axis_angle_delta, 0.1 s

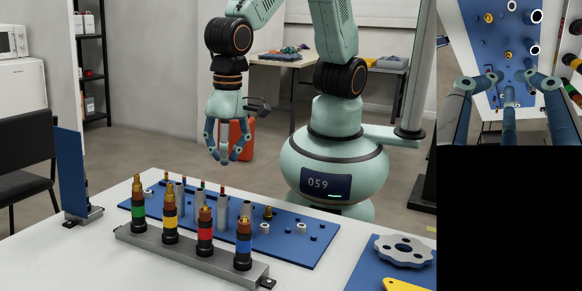R 432 -172 152, 0 0 -100, 72 -69 0, 19, tips 0 -17 147, 15 9 147, -15 9 146. Base. Camera 1252 136 469, -88 -35 -32, -37 93 2

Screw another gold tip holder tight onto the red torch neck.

position: -0.3 0.1 -5.0; rotation: 0.00 0.00 1.00 15.0; gripper: 1.9; thumb: 0.0 0.0 0.0; index: 0.1 0.0 -0.1; middle: 0.0 0.0 0.0
base: 0.0 0.0 0.0
